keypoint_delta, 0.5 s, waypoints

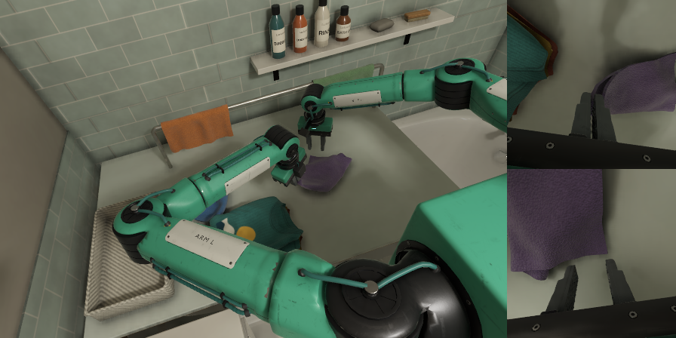R 133 762 768, 6 100 -1, -94 7 32, 36. L 38 707 574, 16 97 19, 60 -25 76, 4. Base. Camera 820, -10 74 67, 99 13 0

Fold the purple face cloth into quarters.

R487510497502500504501500499 L501500500497501497502498504 B500500500
